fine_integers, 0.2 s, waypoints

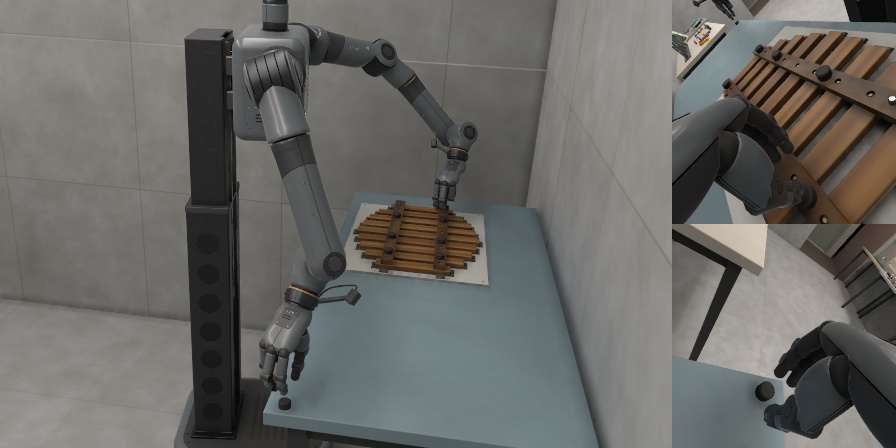R 128 -676 51, -1 0 -100, -54 -84 0, 31, tips 17 23 124, 26 70 125, 6 70 125, -13 40 67. L 539 250 66, 1 2 -100, 41 91 2, 31, tips 17 -23 123, 26 -70 124, 6 -70 124, -13 -40 67. Base. Camera 188 -1777 814, 1 93 -38, 100 0 4
12783,-67642,5147,-30154,8772,128,3080,1667,2297,12376,2565,7041,12476,560,7012,12488,-1312,4037,6667,53864,25047,6611,6506,30703,382,3074,1691,-2304,12341,2567,-7050,12438,560,-7007,12435,-1310,-4023,6679,0,0,0

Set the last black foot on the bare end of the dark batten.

12857,-68586,4469,-30656,6786,35,3077,1657,2295,12371,2528,7049,12473,560,7016,12484,-1313,4036,6677,53780,25173,5376,6620,30758,68,3368,1473,-2013,12424,2531,-7061,12434,560,-6980,12430,-1320,-4030,6631,-7,-2,1
